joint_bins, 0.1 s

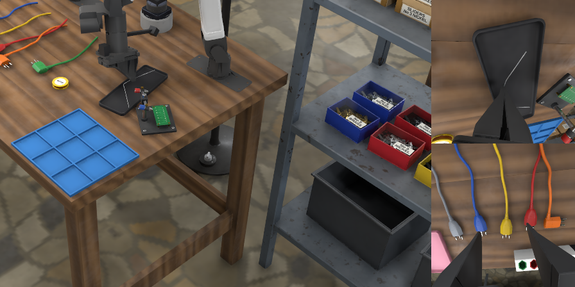R joints 1 27 72 83 91 0, 399 -297 115, -4 -1 -100, -1 100 -1, 75. L joints 41 10 118 53 107 27, 269 160 20, 17 23 -96, 21 94 26, 0. Camera 1427 1296 1234, -61 -44 -67, -63 77 7

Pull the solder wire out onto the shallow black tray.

128 128 128 128 128 128 255 128 129 128 128 128 128 39
